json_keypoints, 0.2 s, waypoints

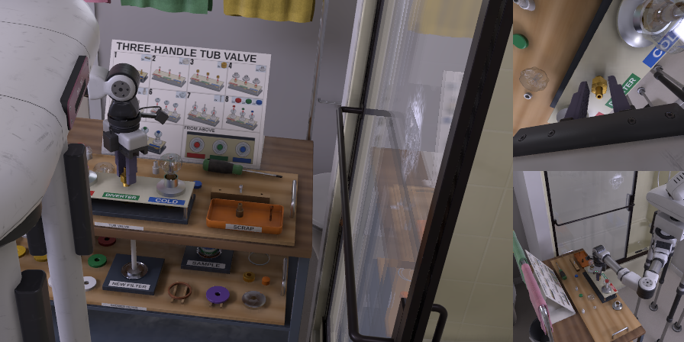R 586 -195 934, -1 1 -100, -81 -59 0, 31. Base. Camera -644 -339 1700, 85 -10 -52, -8 -99 7
{"arm": {"points": [586.5, -196.2, 1054.4, 606.6, -180.4, 934.4, 565.1, -210.5, 934.4]}, "base": [0.0, 0.0, 0.000]}

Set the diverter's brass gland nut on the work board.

{"arm": {"points": [586.0, -196.5, 1054.4, 611.1, -191.5, 934.4, 560.4, -199.5, 934.4]}, "base": [-0.1, 0.0, 0.000]}
